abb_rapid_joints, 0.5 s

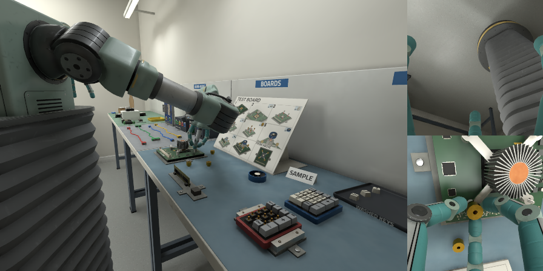R joints 37 57 -25 87 -143 118 156, 485 -424 53, 8 28 -96, 100 -4 7, 21, tips 0 -20 146, 16 10 147, -15 9 145. L joints 108 27 -88 106 -112 118 -50, 444 90 283, 0 0 -100, 0 -100 0, 142, tips 0 82 147, 71 -41 147, -71 -41 147. Torso joints 377. Base. Camera -409 -476 300, 97 2 -22, 1 -100 -1
T_ROB_R: MoveAbsJ [37.1,56.8,-24.9,87.2,-142.5,118.1,155.8], vmax, fine, tool0;
T_ROB_R: g_MoveTo 21.5;
T_ROB_R: Set_thumb [0.0,-19.8,146.3];
T_ROB_R: Set_index [16.3,9.7,146.6];
T_ROB_R: Set_middle [-15.1,8.9,145.0];
T_ROB_L: MoveAbsJ [107.8,27.4,-87.5,105.9,-111.7,117.9,-49.8], vmax, fine, tool0;
T_ROB_L: g_MoveTo 142.1;
T_ROB_L: Set_thumb [0.0,82.0,146.6];
T_ROB_L: Set_index [71.1,-41.1,146.5];
T_ROB_L: Set_middle [-71.1,-41.0,146.5];
Set_torso [377.2];
Set_base [0.0,0.0,0.0];

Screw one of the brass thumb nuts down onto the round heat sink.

T_ROB_R: MoveAbsJ [43.0,61.7,-37.6,87.1,-130.6,107.5,84.8], vmax, fine, tool0;
T_ROB_R: g_MoveTo 22.6;
T_ROB_R: Set_thumb [0.0,-19.7,146.2];
T_ROB_R: Set_index [17.7,10.7,146.5];
T_ROB_R: Set_middle [-14.3,8.8,144.6];
T_ROB_L: MoveAbsJ [107.8,27.3,-87.5,105.8,-111.6,117.9,-49.9], vmax, fine, tool0;
Set_base [0.0,-0.1,0.0];
